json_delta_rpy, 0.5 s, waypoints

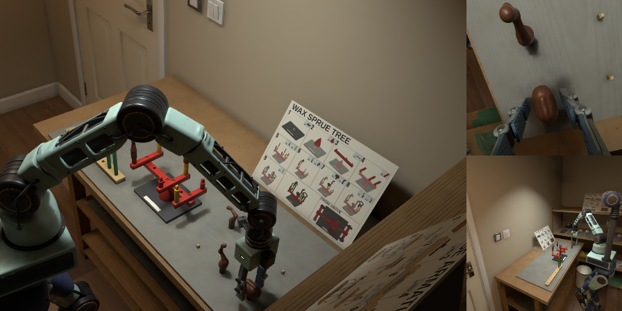R 474 -327 62, 0 -1 -100, 99 16 0, 55. Base. Camera -68 -945 1164, 45 63 -63, 85 -53 8

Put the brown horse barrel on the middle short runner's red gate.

{"arm": {"position": {"x": -0.2, "y": 0.2, "z": -0.1}, "rotation": {"roll": -0.1, "pitch": -0.1, "yaw": 0.0}, "grip": 0.12}, "base": {"forward": 0.0, "left": 0.3, "turn_left": 0.0}}
